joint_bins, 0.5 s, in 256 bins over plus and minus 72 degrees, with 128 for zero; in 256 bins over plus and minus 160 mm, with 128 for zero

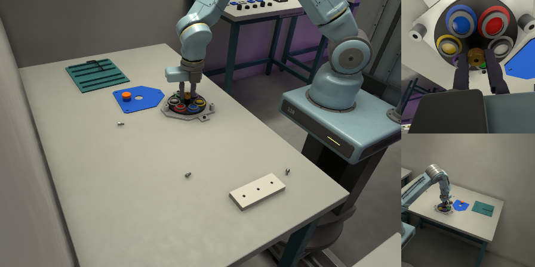R joints 47 41 32 111 -47 45 -78, 499 -196 51, 0 -1 -100, 96 -27 0, 22. Torso joints 530. Base. Camera 924 502 543, -44 -65 -62, -85 52 6

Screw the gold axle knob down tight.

111 124 106 126 152 123 205 43 128 128 128 128
